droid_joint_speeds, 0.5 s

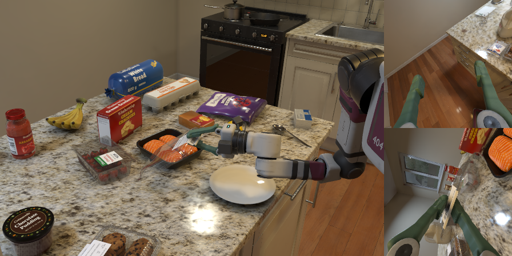R joints -17 10 115 -53 -31 -27, 422 -390 182, 88 -47 -8, -8 4 -100, 3. L joints 52 127 143 -80 80 75, 304 301 456, 77 29 -57, 32 -94 -5, 100. Torso joints 889. Camera 606 526 709, -17 -87 -47, -98 19 2

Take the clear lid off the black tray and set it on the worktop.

[0.16, -0.24, -0.28, 0.55, 0.35, -0.74, 1.00, 0.00, 0.03, 0.00, 0.01, -0.02, 0.00, 0.00, 0.000]
